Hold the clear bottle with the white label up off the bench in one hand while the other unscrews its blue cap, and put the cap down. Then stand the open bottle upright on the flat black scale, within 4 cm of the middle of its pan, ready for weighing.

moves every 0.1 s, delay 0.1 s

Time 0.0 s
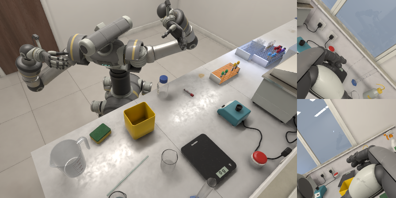C548 R404633435595517527530479407081t513490603i518589604m503590605r489590602l476588586e327704462 L529609437469520407407474525080t513510603i518411604m503410605r489410602l476412586e565653512

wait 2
Ri501500500r500491501l500498501
Rm501500500r500464495l502480506
Ri502500500m502500500r502446473l505455497 L500500500
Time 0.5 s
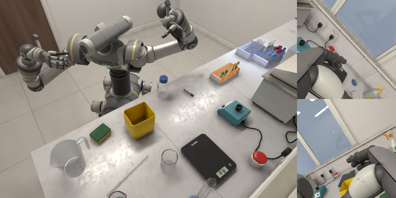C548 R404633435595517527530479407081t513490603i518589604m503590605r489585603l476586587e327704462 L529609437469520407407474525080t513510603i518411604m503410605r489410602l476412586e565653512

Rr502455456l506447474
Rl504465460
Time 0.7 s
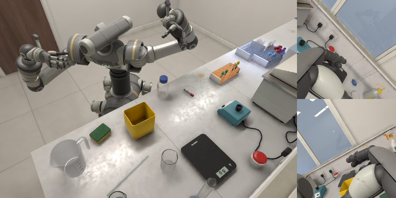C548 R404633435595517527530479407081t513490603i519589604m505590605r490545589l479556590e327704462 L529609437469520407407474525080t513510603i518411604m503410605r489410602l476412586e565653512

hold
Rl500501485
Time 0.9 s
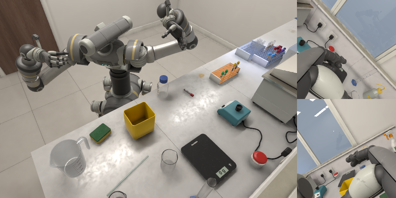C548 R404633435595517527530479407081t513490603i520589604m505590605r491533562l482531559e327704462 L529609437469520407407474525080t513510603i518411604m503410605r489410602l476412586e565653512

Rr500500498l500501496
R500497502r500500496l500500498 L500497502
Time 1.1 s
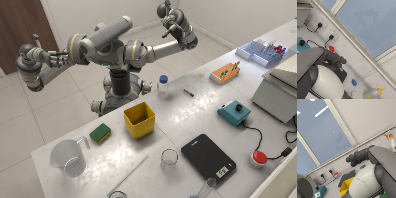C548 R404633435595517527530479407081t513489603i520589604m505590605r491533559l482533552e327704462 L529609437469520407407474525080t513510603i518411604m503410605r489410602l476412586e565653512

R500490504499500500500e501490504 L501491505499500500500e500492508
R501482505498500500500r500500498e504482509 L501483506498500500500e502483513
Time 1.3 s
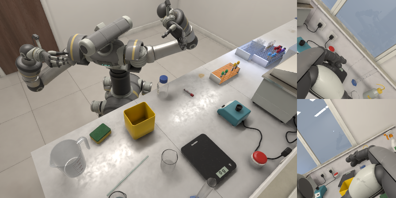C548 R404632436595517527530479407081t513489603i520589604m505590605r491533557l482533551e327702462 L529608437469520407407474525080t513510603i518411604m503410605r489410602l476412586e565652513

R501475506r500500499e505476511 L501476508e502474515
R501472504499500500500e505473509 L501474505e501469514
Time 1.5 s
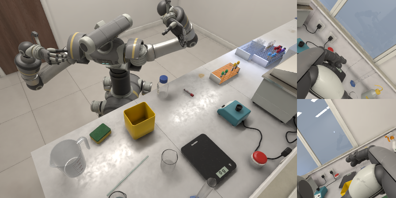C548 R404626437595518527531477408081t513489603i520589604m505590605r491533556l482533550e328696464 L530603440469518407407475526080t513510603i518411604m503410605r489410602l476412586e566646517

R500477500e506476510 L500477500500500500500e502471511
R500481499e506479512 L500480499e503473509
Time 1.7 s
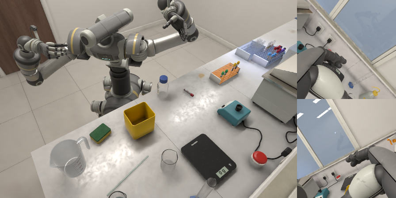C548 R404620438595518527531476408081t513489603i520589604m505590605r491533556l482533550e329690466 L530597440469518407407475526080t513510603i518411604m503410605r489410602l476412586e566639519

R500481501e506479512 L500481500e503474509
R500482500e507480512 L500482500e503475508
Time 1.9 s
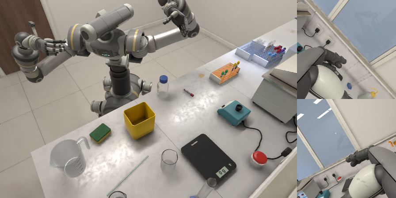C548 R404616438595518527531476408081t513489603i520589604m505590605r491533556l482533550e331686469 L530593441469518407407475526080t513510603i518411604m503410605r489410602l476412586e566633521

R500483499e507480512 L500482499e503474508
R500481498e506478512 L499481498e503472508
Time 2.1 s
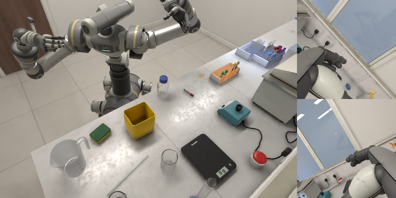C548 R404612438595518527531477408081t513489603i520589604m505590605r491533556l482533550e332681472 L530589440469518407407475526080t513510603i518411604m503410605r489410602l476412586e567627523

R499482498e506478512 L499481499e503472507
R499483498e507479512 L500482497e502472506
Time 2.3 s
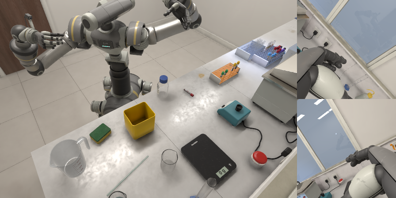C548 R404607438595518527531477408081t513489603i520589604m505590605r491533556l482533550e333676474 L530584440469518407407475526080t513510603i518411604m503410605r489410602l476412586e567621525

R500483497502500500500e507478511 L500482495501500500500e502471505
R500485496e506479512 L499484495e502472503
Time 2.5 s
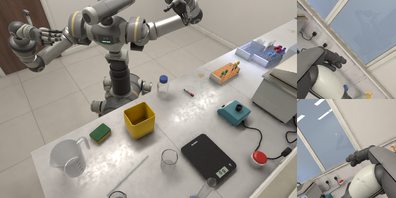C548 R404603438595518527531477408081t513489603i520589604m505590605r491533556l482533550e335671477 L530580440469518407407475526080t513510603i518411604m503410605r489410602l476412586e568614526

R499491495501501500500e506483514 L499490495501500500500e503477502
R499498495501501500500e503492510 L499497494501500500500e503488498
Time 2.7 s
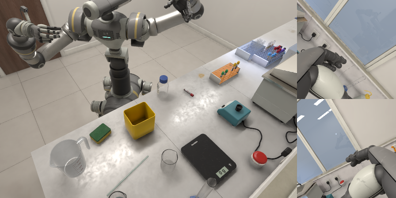C548 R404600437595518527531478407081t513489603i520589604m505590605r491533556l482533550e336668480 L530577439469519407407475525080t513510603i518411604m503410605r489410602l476412586e569609527

R500502496501500500500 L500501495501500500500e501497496
R500502497
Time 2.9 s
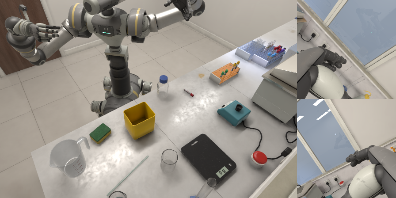C548 R404600436595517527530479407081t513489603i520589604m505590605r491533556l482533550e337667481 L530577438469520407407474525080t513510603i518411604m503410605r489410602l476412586e569608526

hold
hold
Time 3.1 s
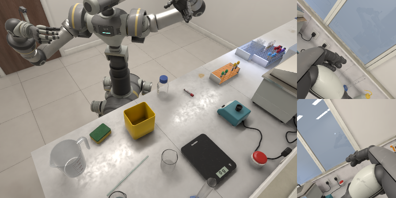C548 R404601435595517527530479407081t513489603i520589604m505590605r491533556l482533550e337667481 L529577436469521407407474525080t513510603i518411604m503410605r489410602l476412586e569608526

L498502496500503500500
L494508485500505500500
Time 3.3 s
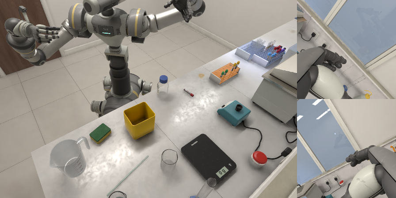C548 R404600436595517527530479407081t513489603i520589604m505590605r491533556l482533550e336667481 L529577437469520407407474526080t513510603i518411604m503410605r489410602l476412586e569609525

L491514475500508499500
L488518471500511498500
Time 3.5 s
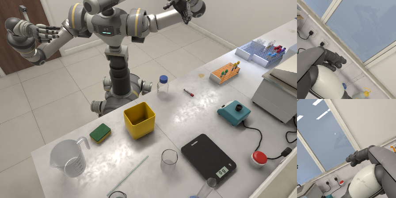C548 R404601435595517527530479407081t513489603i520589604m505590605r491533556l482533550e336667481 L528579432465521409408475530080t513510603i518411604m503410605r489410602l476412586e570611521

L485523466499513498500
L483528462499514497500
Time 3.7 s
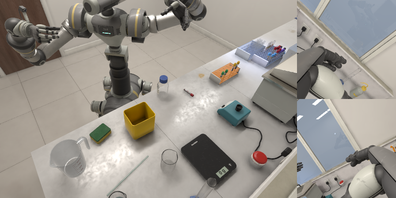C548 R404600436595517527530479407081t513489603i520589604m505590605r491533556l482533550e336667481 L525584426457521412411476538080t513510603i518411604m503410605r489410602l476412586e571615515

L483533461499514496500e503525473
L483536465498515496500e502522483
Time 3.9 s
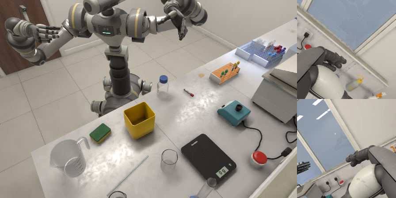C548 R404600435595517527530479407081t513489603i520589604m505590605r491533556l482533550e336667481 L521591417448522418415479548080t513510603i518411604m503410605r489410602l476412586e572620509

L487539471497515496500e501504504
L492543476497515496500e501491517
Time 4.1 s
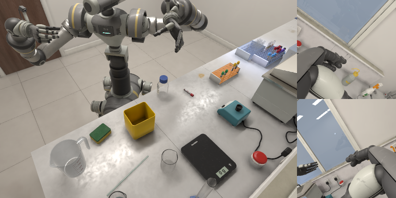C548 R404601435595517527530479407081t513489603i520589604m505590605r491533556l482533550e336667481 L517599409439522424421482558080t513510603i518411604m503410605r489410602l476412586e572622509

L499547485497515496500
L506550493496515496500
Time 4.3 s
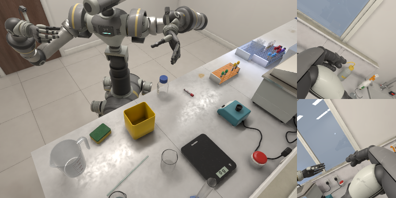C548 R404600435595517527530479407081t513489603i520589604m505590605r491533556l482533550e336667481 L515609405431523431428486568080t513510603i518411604m503410605r489410602l476412586e572619513

L512551503496515497500
L515550511497515498500
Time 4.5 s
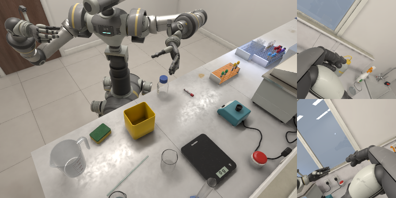C548 R404600436595517527530479407081t513489603i520589604m505590605r491533556l482533550e336667481 L516621404424523439436490576080t513510603i518411604m503410605r489410602l476412586e572617519

L518547519498514499500
L519545524498512499500
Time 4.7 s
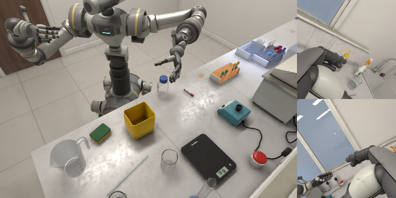C548 R404600435595517527530479407081t513489603i520589604m505590605r491533556l482533550e336667481 L520632407418523447445493583080t513510603i518411604m503410605r489410602l476412586e571615524

L519542527498511500500
L519541529498510501500
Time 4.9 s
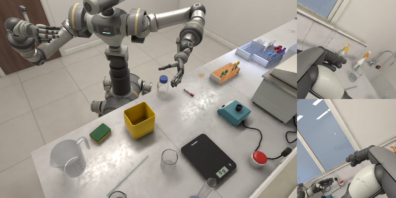C548 R404600436595517527530479407081t513489603i520589604m505590605r491533556l482533550e336667481 L524641413414523454452495588080t513510603i518411604m503410605r489410602l476412586e571615528

L520540531498509501500
L520538532498508502500
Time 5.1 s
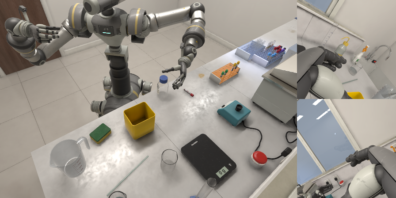C548 R404600435595517527530479407081t513489603i520589604m505590605r491533556l482533550e336667481 L528650420411521460459496591080t513510603i518411604m503410605r489410602l476412586e570615532

L520537533498508502500
L520537534498507502500
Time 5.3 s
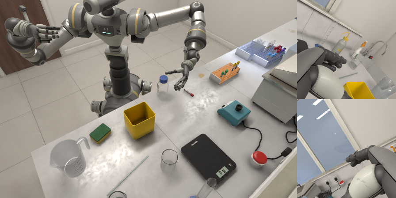C548 R404600436595517527530479407081t513489603i520589604m505590605r491533556l482533550e336667481 L532659428408519465464497593080t513510603i518411604m503410605r489410602l476412586e570615533

L519537535498506503500
L518536535497506504500
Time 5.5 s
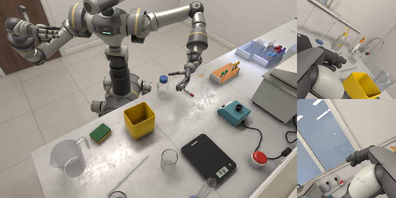C548 R404600435595517527530479407081t513489603i520589604m505590605r491533556l482533550e336667481 L537667436406517469469498595080t513510603i518411604m503410605r489410602l476412586e570616534

L517536534497506504500
L515537534498505503500e503512495
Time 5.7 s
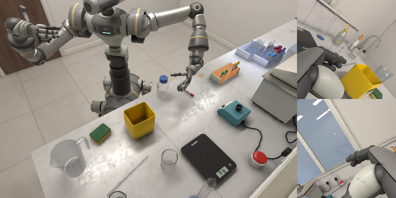C548 R404600436595517527530479407081t513489603i520589604m505590605r491533556l482533550e336667481 L541675444405513473473499596080t513510603i518411604m503410605r489410602l476412586e571618532

L513534532499504503500e503513494
L511528528499504504500e504514490
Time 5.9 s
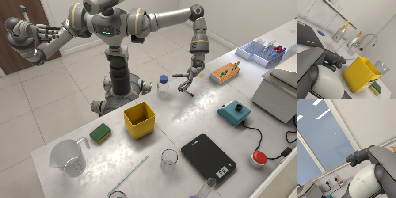C548 R404600435595517527530479407081t513489603i520589604m505590605r491533556l482533550e336667481 L544683452403511476476500597080t513510603i518411604m503410605r489410602l476412586e571621531

L508521521499503503500
L505515515499502502500
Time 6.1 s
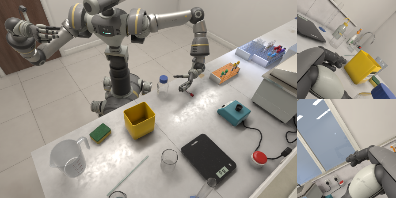C548 R404600436595517527530479407081t513489603i520589604m505590605r491533556l482533550e336667481 L546689457403507479479500598080t513510603i518411604m503410605r489410602l476412586e572623529

L503509508
hold
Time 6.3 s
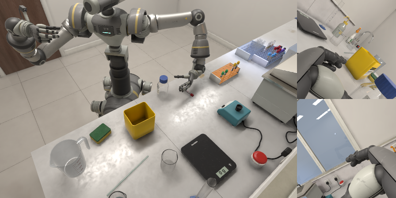C548 R404600436595517527530479407081t513489603i520589604m505590605r491533556l482533550e337667481 L547691460402506480480501598080t513510603i518411604m503410605r489410602l476412586e572625528

hold
hold
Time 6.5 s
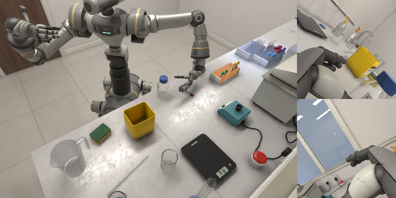C548 R404600435595517527530479407081t513489603i520589604m505590605r491533556l482533550e337667481 L547692460402506480480501598080t513510603i518411604m503410605r489410602l476412586e572625528

L496501501500498500500
L492502502501495500500
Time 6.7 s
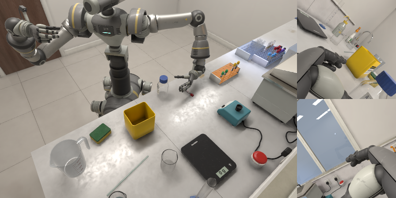C548 R404600435595517527530479407081t513489603i520589604m505590605r491533556l482533550e337667481 L546692461402506479479501598080t513510603i518411604m503410605r489410602l476412586e572624528

L488503503501491500500
R500500500t500502501i500496501m500498500 L484505504500488500500
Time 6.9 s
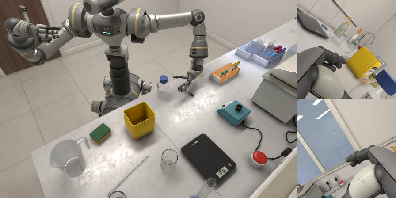C548 R404600435595517527530479407081t513489603i520589604m505590605r491533556l482533550e337667481 L544692461404506472472500596080t513510603i518411604m503410605r489410602l476412586e572624530

R502501499501502501500t500505501i500492501m500495500 L481506504500485500500
R505503498503504503500t500508501m500492500 L479507504500484500500
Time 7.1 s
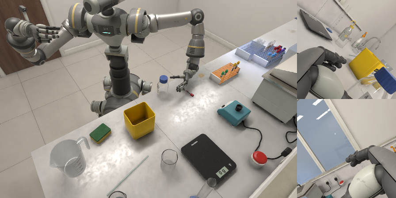C548 R404601435595518526529480407081t513491604i520585605m505588605r491533556l482533550e336667481 L540694461408506462462500592080t513510603i518411604m503410605r489410602l476412586e572624532

R509504498505506505500t500507501i500495500m500490500 L477506501500487500500
R512505496507509506500t500506500i500496500m500495500 L476506497501491500500e501506494
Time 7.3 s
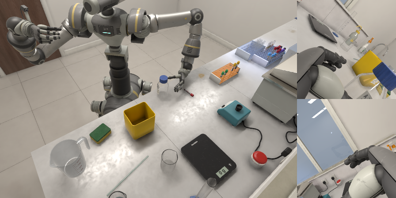C548 R406602435595520523526484405072t513497604i520581605m505582605r491533556l482533550e335665482 L535695461412506452452500588080t513510603i518411604m503410605r489410602l476412586e571625534

R515507495508511507500t500503500i500499500m500499500 L476505491501495500500e503505482
R517508494509512508500t500512501i500494501m500495500r500501499l501500499 L477504487500498500500t500499501i500502501m500502500r500502500l500501501e504505477
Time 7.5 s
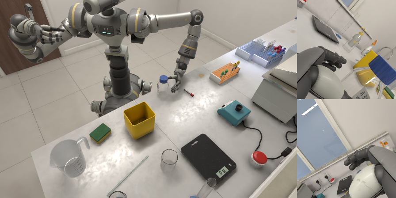C548 R409603433596524516519492402068t513499605i520579605m505580605r491533556l482533550e333662482 L530696459415506448448499585080t513510603i518411604m503410605r489410602l476412586e572627530

R518507495510512509500t500501500i500499500m500498500r500501500l501500500 L480502488t500495501i500505501m500505500r500505500l500504502e503506478
R519508495510512509500t500509500i500496500m500495500r500500499l500500499 L484502492t500492501i500508501m500508500r500508500l500506503e502504483
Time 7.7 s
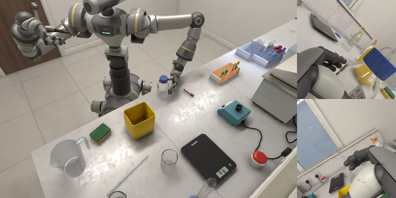C548 R414605432595530509510500400060t513505605i520576606m505577605r491534555l482533550e332657481 L525697457415506448448499585080t513509604i518413605m503412605r490412602l476414587e573628525

R518508494509512508500t500496499i500501499m500501500r500500501l500500501 L491501495t500490501i500510500m500510500r500510500l500507504e501502490
R518508493509513508500 Lt500489500i500510500m500511500r500511500
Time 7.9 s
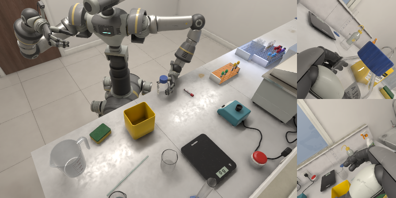C548 R418607430593536503500507400057t513506605i520576605m505576605r491534555l482533550e332652478 L523697455415506448448499585071t513503604i518419605m503418605r490418602l476418589e573629523

R519508494510513509500 Lt500489500i500510500m500512500r500511500l500506503
R519508495510512509500i500501500 Lt500501500i500501500m500512500r500511500l500507502
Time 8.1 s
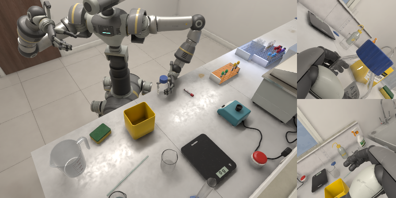C548 R422609429591542496489514402063t513502604i520577605m505578605r491534556l482533551e335647475 L523697455415506448448500585062t513499604i518424605m503424605r489423602l476420590e573629523

R518508494510512509500 Lt500491501i500504501m500501500r500501500
R518508493510513509500l500500499 L500499500t501470498i500512500m500503500r500502500l501503501
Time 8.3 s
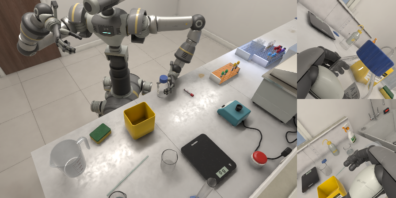C548 R426611427587549492479521404064t513501604i520577605m505578605r491534556l482533551e338642470 L523697455415506448448500585064t513503604i518425605m503427606r489426602l477425591e573629523

R519508494509513508500 L500493500t503450490i499522498m500506499r500503500
R519508494509512508500 L499485498t503449486i499525496m500511498r500506500l501503501
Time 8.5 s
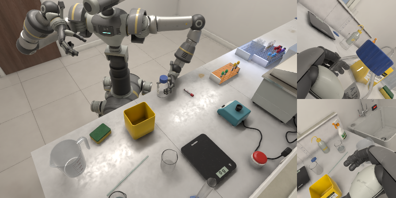C548 R430613426583555487468526409064t513501604i520578605m505578605r491534556l482533550e343637466 L523696455415506448448499585058t514496604i517425605m503425606r489424602l476423591e573628524

R518507493510512509500 L495475495500501499500i500527496m500514497r501507500
R518508493510513509500 L492468492500502499500t502455487i500528496
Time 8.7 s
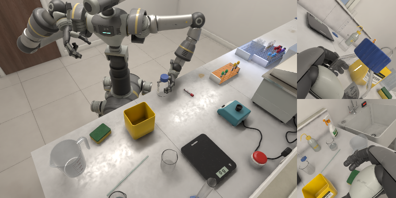C548 R434615424577561484458530414064t513501604i520578605m505578605r491534556l482533550e348631462 L522691454415507448448500586056t515494604i517425605m503425605r489424602l476423591e572625528

R519508494510513509500e526473486 L486464485499504498500t501456487
R520508494509512509500e525468490 L480462479499505497500t500455487m501514498
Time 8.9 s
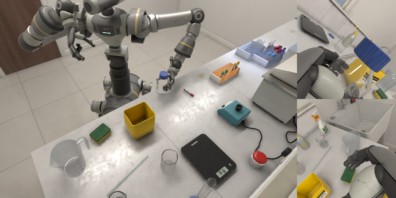C548 R438617423571568481448533421064t513501604i520578605m505578605r491534556l482533550e354626459 L519683451413508451451501587057t515495604i517425605m503425605r489424602l476423591e571621532

R519508493509512509500e525467493 L477461476500506497500
R519508493510512508500e528468494 L476461476500506497500
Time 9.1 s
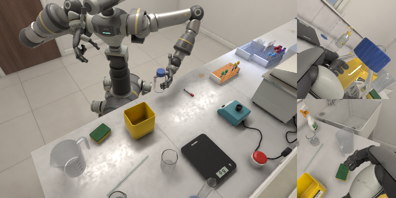C548 R442619421564574480438534429064t513501604i520578605m505578605r491534556l482533550e360618457 L514675446411510455455502589057t515495604i517425605m503425605r489424602l476423591e571619534

R519508493510512508500e530470496 L474462474499506497500
R519508493510513509500e533472497 L472465472499507497500
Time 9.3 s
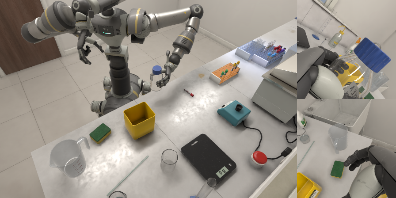C548 R446621420557579480430535438064t513501604i520578605m505578605r491534556l482533550e367612456 L508666440410512459459503591057t515495604i517425605m503425605r489424602l476423591e571620534

R519508493510513509500e535474498 L470469471500507496500
R519509493509512509500e537477499 L467474470500508496500t499454487
